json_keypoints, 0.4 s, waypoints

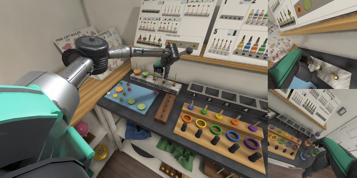R 442 -177 281, 0 0 -100, 100 0 0, 96, tips 15 -12 123, 21 106 124, 4 106 125, -13 107 122, -28 104 102. L 667 331 94, 7 -4 -100, -53 -85 0, 16, tips 15 -25 124, 15 -69 125, 7 -44 73, -10 -40 66, -22 -40 59. Base. Head 41 35. Camera 125 57 515, 53 53 -66, 65 -76 -9
{"right": {"points": [441.9, -176.6, 401.3, 383.7, -176.6, 281.4, 499.7, -176.7, 281.2], "thumb": [14.9, -12.0, 123.1], "index": [21.1, 105.6, 124.2], "middle": [3.9, 106.3, 125.3], "ring": [-12.6, 106.7, 121.6], "little": [-28.2, 104.4, 102.2]}, "left": {"points": [658.9, 335.9, 214.1, 657.0, 315.9, 94.4, 676.3, 346.5, 94.5], "thumb": [14.7, -25.2, 124.1], "index": [15.1, -68.6, 125.2], "middle": [6.6, -44.0, 73.5], "ring": [-10.2, -40.4, 65.9], "little": [-22.0, -39.6, 58.7]}, "base": [0.0, 0.0, 0.000], "head": [0.713, 0.617]}

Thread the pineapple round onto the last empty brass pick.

{"right": {"points": [441.5, -176.5, 401.4, 383.4, -176.5, 281.5, 499.4, -176.6, 281.4]}, "left": {"points": [525.5, 410.9, 214.2, 523.3, 390.4, 94.5, 543.1, 421.9, 94.5], "thumb": [14.8, -24.3, 124.0], "index": [15.0, -69.1, 125.2], "middle": [6.6, -44.1, 73.1], "ring": [-10.2, -40.5, 65.5], "little": [-20.9, -39.2, 59.3]}, "base": [0.0, 0.1, 0.000]}
